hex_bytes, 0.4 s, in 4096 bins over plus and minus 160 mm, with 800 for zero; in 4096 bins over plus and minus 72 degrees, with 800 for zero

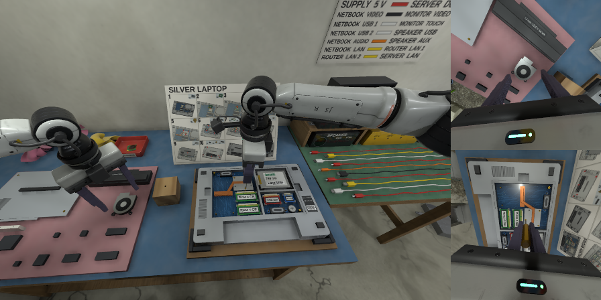R 66 409 298, 0 100 0, 7 0 100, 17. L -319 447 253, 0 100 0, 66 0 75, 82. Base. Head 0 45. Camera 1337, 0 71 71, 100 0 0

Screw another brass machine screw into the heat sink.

7FF7F479580A800489FFF8008008008008008005B9800800800800800
